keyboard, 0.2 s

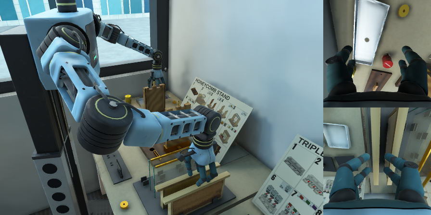R 123 555 545, 0 100 1, -46 -1 89, 30, tips 19 -23 132, 19 24 131, -19 23 131, -19 -24 131. L -35 603 1377, -3 100 -4, 64 -1 -77, 107, tips 19 62 131, 19 -62 131, -19 -62 131, -19 62 131. Base. Camera 717, 0 48 88, 100 0 0

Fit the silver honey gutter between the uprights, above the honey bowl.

L> a11 f31 w16 e7 l1 x1
